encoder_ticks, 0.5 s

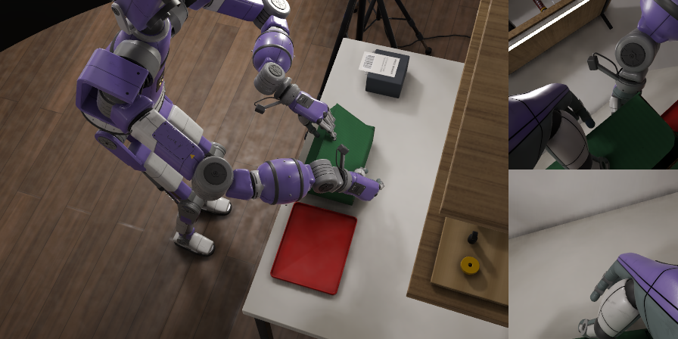R joints 90 23 -86 56 74 -28 72, 686 -40 76, 5 71 -70, 93 -29 -23, 18, tips 16 24 124, 15 70 126, 6 44 74, -10 40 66. L joints 69 31 -69 118 -4 -70 66, 535 -1 166, 48 -12 -87, -84 22 -49, 30, tips 14 -16 124, 15 -77 125, 7 -43 74, -10 -40 66. Torso joints 459. Base. Camera 786 -908 1654, -24 44 -87, 94 34 -9
3070,2314,1071,2688,2889,1725,2872,18,16,24,124,15,70,126,6,44,74,-10,40,66,2831,2403,1266,3392,2005,1253,2797,30,14,-16,124,15,-77,125,7,-43,74,-10,-40,66,459,0,0,2048

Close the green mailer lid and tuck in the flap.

3070,2314,1070,2688,2886,1726,2874,18,15,23,124,15,69,126,6,44,75,-10,40,66,2692,2409,1250,3345,1613,1390,2965,28,16,-17,124,15,-77,125,7,-44,74,-10,-40,65,459,0,0,2048
